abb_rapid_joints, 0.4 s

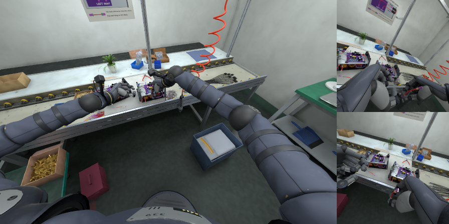R joints 72 3 -69 65 65 -58 41, 621 147 312, -21 37 -90, 91 42 -4, 0, tips 14 39 124, 17 55 125, 7 45 63, -10 43 56, -22 42 51. L joints 45 71 -55 118 28 -28 124, 585 228 370, 43 -79 -44, -88 -48 0, 8, tips 18 -30 107, 18 -63 108, 6 -44 74, -9 -40 66, -21 -39 60. Torso joints 760. Base. Head 6 49. Camera 128 8 744, 66 7 -75, 10 -100 0
T_ROB_R: MoveAbsJ [72.3,3.4,-68.7,65.1,64.6,-58.3,40.6], vmax, fine, tool0;
T_ROB_R: g_MoveTo 0.0;
T_ROB_R: Set_thumb [14.5,38.8,124.0];
T_ROB_R: Set_index [16.7,54.8,124.8];
T_ROB_R: Set_middle [6.6,45.2,62.8];
T_ROB_R: Set_ring [-10.0,43.0,55.8];
T_ROB_R: Set_little [-21.8,41.7,51.1];
T_ROB_L: MoveAbsJ [44.5,71.0,-55.0,117.6,28.0,-28.0,123.7], vmax, fine, tool0;
T_ROB_L: g_MoveTo 8.5;
T_ROB_L: Set_thumb [17.6,-30.0,106.8];
T_ROB_L: Set_index [17.9,-63.2,108.3];
T_ROB_L: Set_middle [5.9,-43.6,73.7];
T_ROB_L: Set_ring [-9.5,-40.5,65.5];
T_ROB_L: Set_little [-21.5,-39.4,59.6];
Set_torso [760.1];
Set_base [0.0,0.0,0.0];
Set_head [5.7,48.6];

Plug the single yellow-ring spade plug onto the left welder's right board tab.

T_ROB_R: Set_thumb [15.6,48.9,120.8];
T_ROB_R: Set_index [18.2,46.1,121.4];
T_ROB_R: Set_middle [6.6,45.2,62.7];
T_ROB_R: Set_ring [-10.1,43.3,55.6];
T_ROB_R: Set_little [-21.2,40.8,51.8];
T_ROB_L: g_MoveTo 9.1;
T_ROB_L: Set_thumb [17.6,-29.9,106.8];
T_ROB_L: Set_index [17.9,-63.1,108.2];
T_ROB_L: Set_middle [5.8,-43.7,73.9];
T_ROB_L: Set_ring [-9.5,-39.9,65.3];
T_ROB_L: Set_little [-21.4,-39.4,59.7];
Set_base [16.9,0.2,1.4];
